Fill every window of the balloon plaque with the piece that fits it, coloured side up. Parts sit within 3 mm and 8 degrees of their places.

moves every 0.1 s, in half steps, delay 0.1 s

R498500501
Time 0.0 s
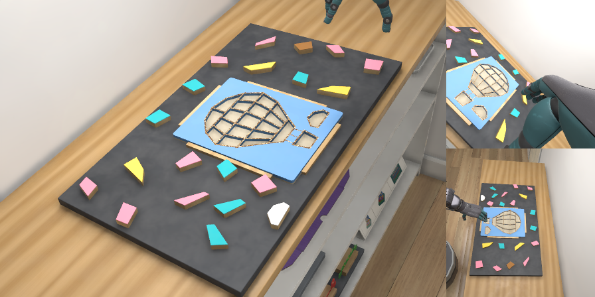C542 R555636491500600500409500542093t515490622i521603619m504605623r487605619l472601598e596598468

Rm500499500
Ri498500500m500485501r500493502l500498501
Ri496500500m500461494r500464501l501481507
Ri495500500m501442477r501442485l504457503
Rm502449466r503439464l509440482
Rm502470471r504461462l509452467
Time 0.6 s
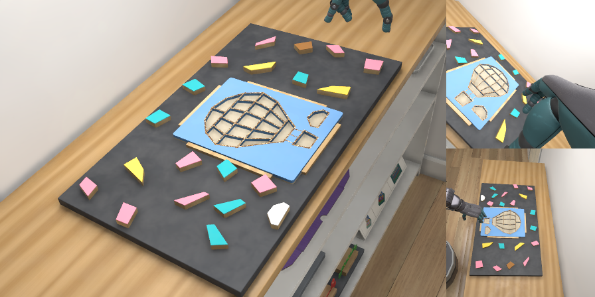C542 R555636491500600500409500542074t515490622i517603619m505555611r487558615l474571605e596598468

Rm501489484r503484472l507474470
Rm501497493l503492484
Rl502498495
R499504504500504500500t500504500i499497501r500499497l501500498
R498510507500512500500t500508500i499494502
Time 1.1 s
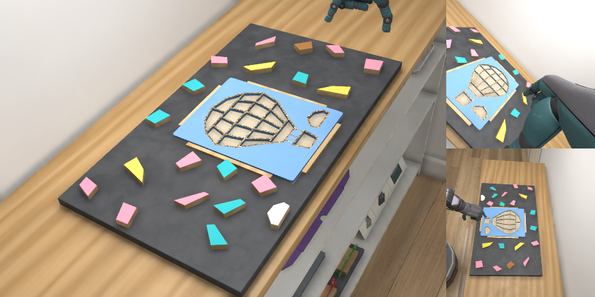C542 R555636491500600500409499542064t515490622i516603619m506536587r491532580l482532572e596598468

R497518509500522500500t500510500i499491503
R495524512500528500500t500510499i500490502r500500499
R496526514500530500500t500510496i500490497
R496528514499530498500t500511489i500490491
R496530514501530497500t500510487i500490486
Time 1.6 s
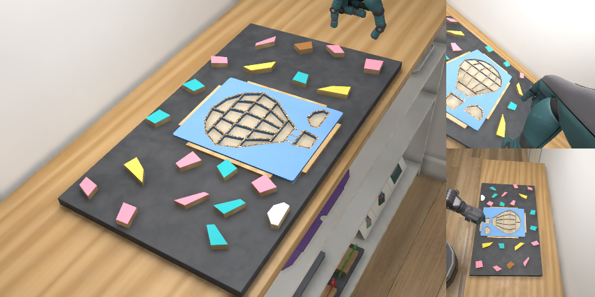C542 R555641494499600500420500560042t515506620i515589620m507536587r491531578l482532571e595602465

R496534514502530499500t501510489i501490487
R496536514500530500500t501509493i502490492
R496534514500530500500t502510495i502490497
R496536514500530500500t501507498i501497500
R496536514502530499500t501509497i501494497m500499498r500499498l501500498
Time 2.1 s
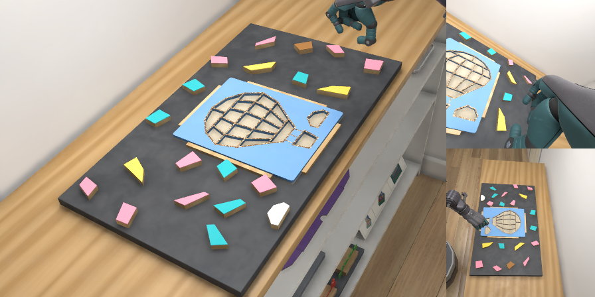C542 R554650498500600500440500580018t517521605i517573606m507536587r491531578l482532571e591609463

R496538514502530499500t500500499i500498499m499500500r500500499l501500500
R495536512500530500500t500501499i500497500m500500501
R498536513500530500500t500503499i501494499m499500500r500500499l501500500
R498536513499530498500t501513496i503486494m500499496r500499496l501499497
R496538514499530498500t500501500i500500501m500501500r499500500l500500501
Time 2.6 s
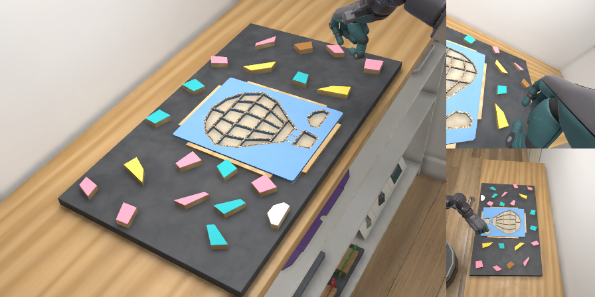C542 R553659501500600500463500593009t517527603i518567604m506536586r492531578l482532570e586617462

R496536514500530500500t500497501m500501502r500500501
R496536514500530500500m500501502
R496536514500530500500i499503501m500500501
R496538514501530497500
R497538511501530497500
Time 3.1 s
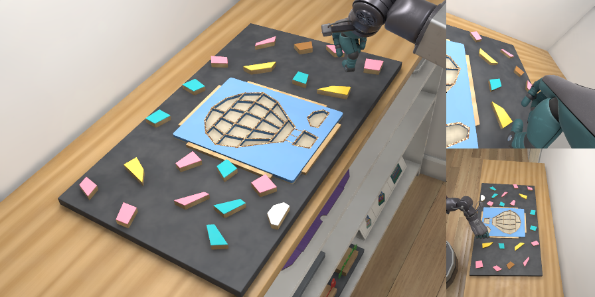C542 R553669504500600500490500600010t517527604i518569606m506536587r492531578l482532571e579624463

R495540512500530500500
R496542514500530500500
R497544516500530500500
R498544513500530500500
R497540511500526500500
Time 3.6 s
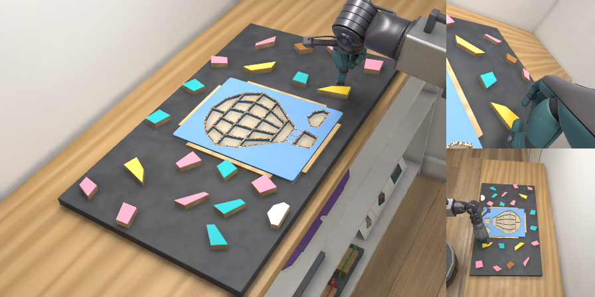C542 R552680508500600500518500598011t518527604i518569606m506536587r492531578l482532571e571633465

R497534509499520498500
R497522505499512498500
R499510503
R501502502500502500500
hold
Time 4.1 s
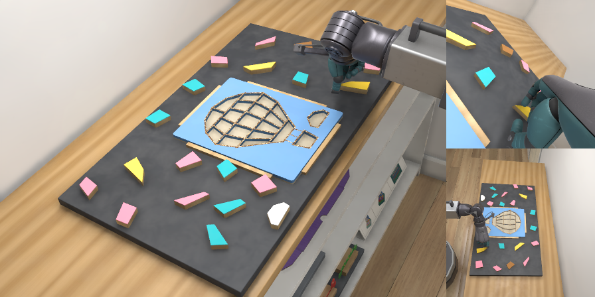C542 R552686509500600500530500595011t518527604i518569606m506536587r492531578l482532571e566639467

hold
R511500507500498500500t500498501i500502500
R526500517
R539510523t500498500
R543522524500498500500
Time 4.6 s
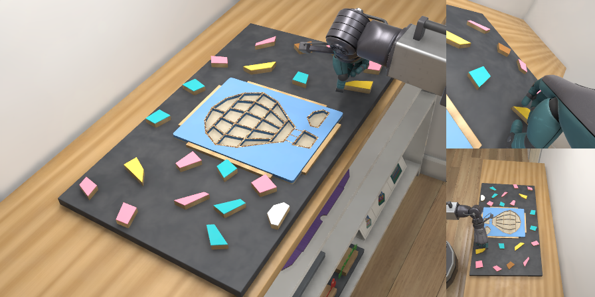C542 R555686511500600500530500595013t518525604i518570606m506536587r492531578l482532571e569639468

R533522517
R516512510
hold
hold
hold
hold
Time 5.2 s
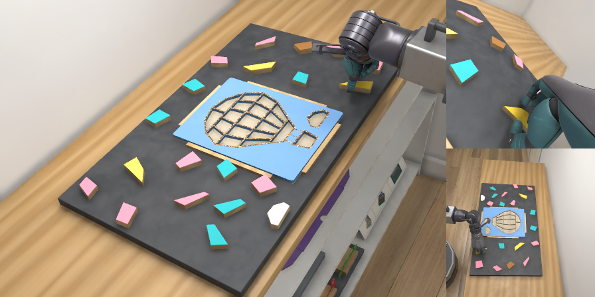C542 R561689514500600500529500596014t518524604i518571606m506536587r492531578l482532571e575642471

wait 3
R505498503
R514496506500502500500
R519500506
R518504505500502500500
hold
R503500501
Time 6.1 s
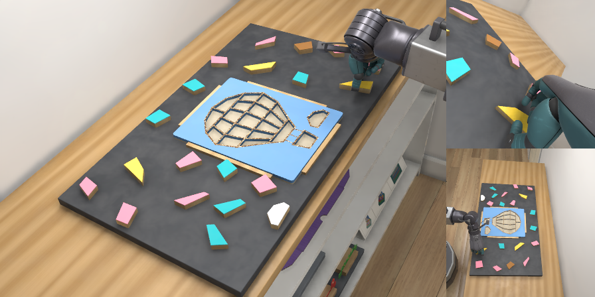C542 R564689515500600500530500595014t518524604i518571606m506536587r492531578l482532571e578642471

hold
hold
R501514502
R501526502
R500526500
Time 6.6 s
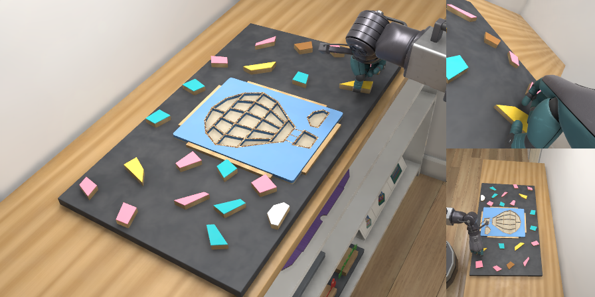C542 R565691515500600500530500595014t518524604i518571606m506536587r492531578l482532571e578643471

R498518501
R498510501
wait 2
Rt500503500i500496499
Rt500505500i500495499
Ri500495499
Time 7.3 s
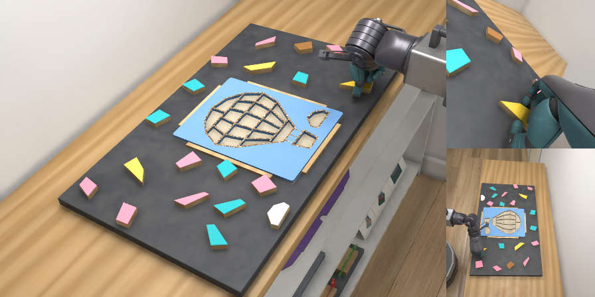C542 R565694515500600500530500595013t518525604i518570605m506536587r492531578l482532571e578646471

Rt500503500i501495500
Rt500498500i500499500
Rt500500499i501497499m500499499r500500498l501500499
Rt500503498i501496497m500498496r500499496l502499496
Ri500496498
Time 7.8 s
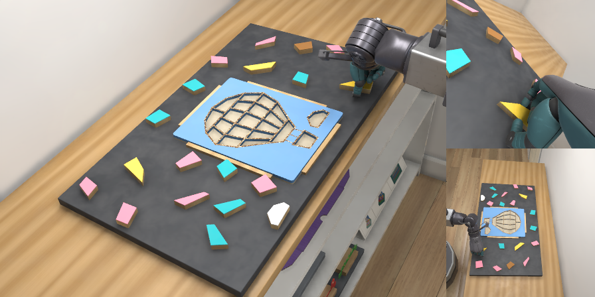C542 R565694515500600500530500595009t518527604i518566605m506536586r492531578l482532570e578646471

R500498500t500506498i500495498m500498496r500499496l502499496
R500492500m500498496r500499496l502499496
R499482503m500498496r500499496l501499496
R499472503m501499496r500499496l501499496
R498474501m501499496r500499496l501500497
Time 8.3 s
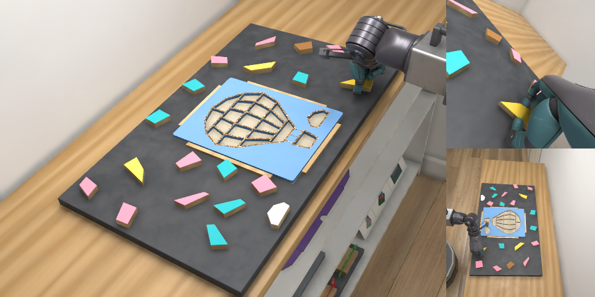C542 R565692515500600500530500595005t518529604i518565605m506533580r492530573l484530563e578644471

Rm500499496r500499496l501500497
Rm500499496r500499496
Rm500499496r500499496l500500498
R501500502
Rt501504498m500500497r500500497l500501499
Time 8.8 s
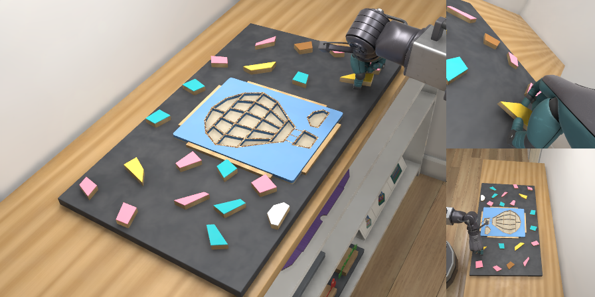C542 R565689515500600500530500595004t518529604i518565605m507531573r492528567l484530558e578642471

hold
hold
Rt500504498m500501498r500501497l500501500
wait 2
R468494493500484500500
R437488487498470501500
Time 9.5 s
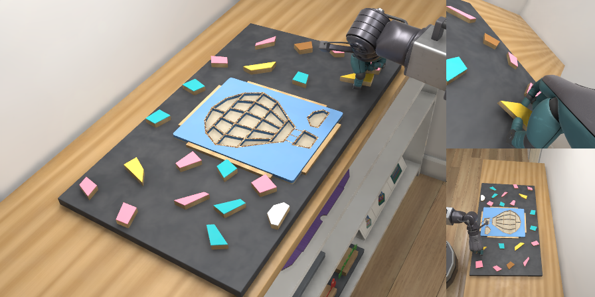C542 R565689515500600500530500595004t518529604i518565605m507532570r492529564l483531557e579642471

R409486479498458501500
R393488476498450501500
R384494472498446501500
R382498473499444503500
R384500472499444503500
